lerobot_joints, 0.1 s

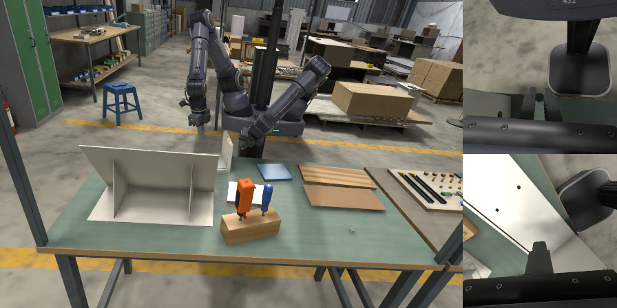R joints 26 23 4 111 -19 45 -71, 385 -328 142, -3 15 -99, -88 46 10, 0. L joints -22 68 12 90 4 53 29, 306 -120 71, -56 -25 -79, -1 96 -29, 12. Torso joints 589. Base. Camera 1476 -290 682, -87 8 -49, 4 99 11
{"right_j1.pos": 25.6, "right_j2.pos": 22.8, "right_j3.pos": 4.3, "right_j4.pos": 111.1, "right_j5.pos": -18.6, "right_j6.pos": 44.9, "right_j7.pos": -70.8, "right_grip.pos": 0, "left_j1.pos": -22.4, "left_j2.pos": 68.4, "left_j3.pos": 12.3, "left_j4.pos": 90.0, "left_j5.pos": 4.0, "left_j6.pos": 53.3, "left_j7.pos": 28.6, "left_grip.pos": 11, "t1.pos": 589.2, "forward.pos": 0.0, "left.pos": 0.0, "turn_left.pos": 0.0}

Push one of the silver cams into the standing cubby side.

{"right_j1.pos": 27.1, "right_j2.pos": 25.4, "right_j3.pos": 2.2, "right_j4.pos": 111.5, "right_j5.pos": -13.5, "right_j6.pos": 42.3, "right_j7.pos": -62.6, "right_grip.pos": 0, "left_j1.pos": -20.8, "left_j2.pos": 62.2, "left_j3.pos": 16.7, "left_j4.pos": 100.8, "left_j5.pos": 1.4, "left_j6.pos": 41.6, "left_j7.pos": 19.9, "left_grip.pos": 0, "t1.pos": 589.2, "forward.pos": 0.0, "left.pos": 0.0, "turn_left.pos": 0.0}
